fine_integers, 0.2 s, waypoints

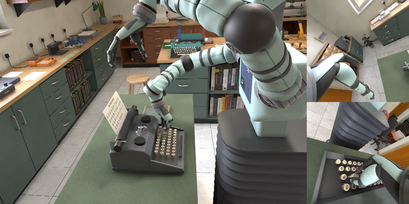R 412 -91 95, 17 -15 -97, -74 63 -22, 4, tips 13 27 104, 13 50 106, 6 37 57. L 469 241 544, 0 0 -100, -87 -50 0, 81, tips 13 10 103, 18 -89 104, 3 -90 105. Base. Camera 306 888 746, 14 -88 -46, -99 -12 -7
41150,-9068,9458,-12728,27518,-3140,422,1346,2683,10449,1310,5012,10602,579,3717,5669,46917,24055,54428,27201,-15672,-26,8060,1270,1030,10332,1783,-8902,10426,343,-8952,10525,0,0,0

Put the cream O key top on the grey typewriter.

41145,-9161,9442,-12719,27518,-3131,0,1362,3204,10291,1385,4494,10460,569,3712,5660,46909,24040,54434,27207,-15676,-40,8060,1269,1030,10332,1784,-8903,10426,343,-8952,10525,8,5,1
